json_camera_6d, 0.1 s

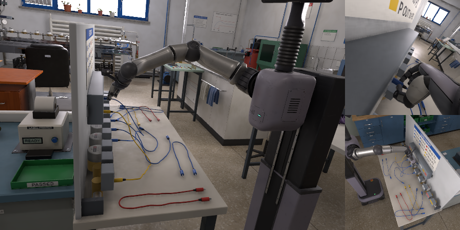R -295 -70 1093, -50 84 20, -20 -34 92, 2, tips 14 27 91, 16 45 93, 6 38 53, -8 37 47. Base. Camera 1352, 10 -94 -32
{"arm": {"position": [-0.295, -0.070, 1.093], "rotation": [-0.844, -0.419, -0.335, -0.199, -0.336, 0.921], "gripper": 0.002, "thumb": [0.014, 0.027, 0.091], "index": [0.016, 0.045, 0.093], "middle": [0.006, 0.038, 0.053], "ring": [-0.008, 0.037, 0.047]}, "base": [0.000, 0.000, 0.000]}

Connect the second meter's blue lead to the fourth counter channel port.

{"arm": {"position": [-0.294, -0.070, 1.093], "rotation": [-0.845, -0.418, -0.333, -0.196, -0.337, 0.921], "gripper": 0.000, "thumb": [0.014, 0.028, 0.091], "index": [0.016, 0.044, 0.093], "middle": [0.006, 0.038, 0.053], "ring": [-0.008, 0.037, 0.047]}, "base": [0.000, 0.000, -0.001]}
